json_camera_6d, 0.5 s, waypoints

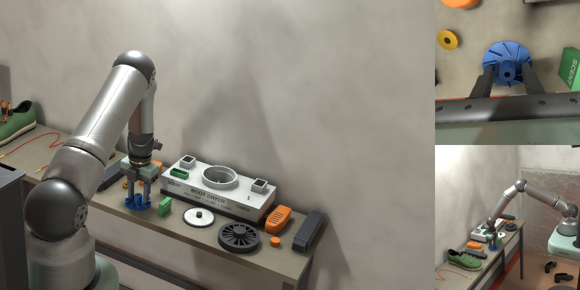R -246 158 1697, -10 88 46, 90 28 -34, 44. Base. Camera 975, 10 -88 -46
{"arm": {"position": [-0.246, 0.158, 1.697], "rotation": [0.434, -0.380, 0.817, 0.895, 0.282, -0.345], "gripper": 0.044}, "base": [0.000, 0.000, 0.000]}

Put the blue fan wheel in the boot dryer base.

{"arm": {"position": [-0.241, 0.142, 1.688], "rotation": [0.436, -0.379, 0.816, 0.894, 0.283, -0.346], "gripper": 0.013}, "base": [0.000, 0.000, 0.000]}
